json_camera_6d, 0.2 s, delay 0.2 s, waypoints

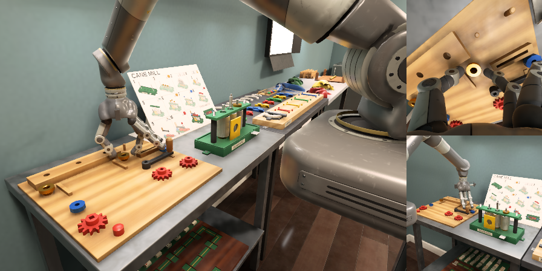R -260 47 787, 0 93 36, 95 -11 28, 43, tips 0 -34 176, 30 122 159, 0 31 178, -30 122 159. Base. Camera 384, 0 -93 -37
{"arm": {"position": [-0.260, 0.047, 0.787], "rotation": [-0.297, -0.348, 0.889, 0.955, -0.108, 0.277], "gripper": 0.043, "thumb": [0.000, -0.034, 0.176], "index": [0.030, 0.122, 0.159], "middle": [0.000, 0.031, 0.178], "ring": [-0.030, 0.122, 0.159]}, "base": [0.000, 0.000, 0.000]}

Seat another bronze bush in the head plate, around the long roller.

{"arm": {"position": [-0.260, 0.056, 0.791], "rotation": [-0.298, -0.349, 0.888, 0.955, -0.107, 0.278], "gripper": 0.043, "thumb": [0.000, -0.035, 0.176], "index": [0.030, 0.126, 0.156], "middle": [0.000, 0.032, 0.178], "ring": [-0.030, 0.125, 0.156]}, "base": [0.000, 0.000, 0.000]}
